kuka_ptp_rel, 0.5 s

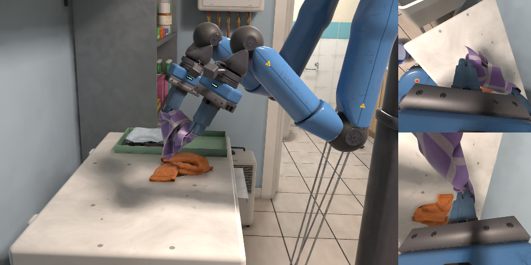R joints -37 25 100 -9 -99 104, 549 100 241, 44 14 -89, 83 31 46, 3. L joints 3 -1 136 -5 -107 -135, 466 256 243, 47 11 -87, 70 -65 30, 3. Torso joints 787. Base. Camera 435 1150 502, 3 -96 -29, -100 -4 2

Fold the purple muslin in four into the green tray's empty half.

R: PTP_REL {A1 0.00, A2 2.17, A3 -3.98, A4 0.34, A5 1.68, A6 19.46}
R: GRIP(0.0)
L: PTP_REL {A1 -0.14, A2 -0.84, A3 0.71, A4 -0.05, A5 0.14, A6 1.75}
L: GRIP(2.5)
